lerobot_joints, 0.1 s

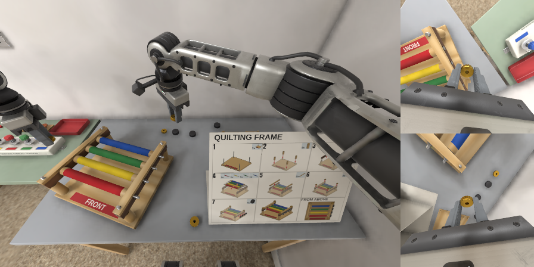R joints 90 -5 -84 62 -100 91 -62, 507 85 224, 15 3 -99, 77 62 13, 28. L joints 81 73 -81 74 87 -89 130, 444 515 174, 0 0 -100, 78 63 0, 28. Torso joints 427. Base. Head 0 45. Camera 121 0 523, 71 0 -71, 0 -100 0
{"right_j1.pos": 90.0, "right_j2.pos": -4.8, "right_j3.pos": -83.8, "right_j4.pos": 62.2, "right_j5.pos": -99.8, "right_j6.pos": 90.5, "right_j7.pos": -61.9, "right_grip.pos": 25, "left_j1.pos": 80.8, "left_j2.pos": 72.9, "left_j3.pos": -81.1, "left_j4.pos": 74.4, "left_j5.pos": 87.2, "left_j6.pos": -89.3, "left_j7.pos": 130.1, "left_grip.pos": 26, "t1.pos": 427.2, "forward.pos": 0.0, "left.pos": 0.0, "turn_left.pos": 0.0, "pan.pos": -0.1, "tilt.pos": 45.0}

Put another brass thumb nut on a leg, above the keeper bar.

{"right_j1.pos": 89.8, "right_j2.pos": -5.6, "right_j3.pos": -86.2, "right_j4.pos": 65.8, "right_j5.pos": -101.9, "right_j6.pos": 87.1, "right_j7.pos": -76.3, "right_grip.pos": 0, "left_j1.pos": 81.7, "left_j2.pos": 65.7, "left_j3.pos": -80.3, "left_j4.pos": 70.4, "left_j5.pos": 85.9, "left_j6.pos": -90.8, "left_j7.pos": 139.7, "left_grip.pos": 0, "t1.pos": 427.2, "forward.pos": 0.1, "left.pos": 0.0, "turn_left.pos": 0.0, "pan.pos": -0.1, "tilt.pos": 45.0}
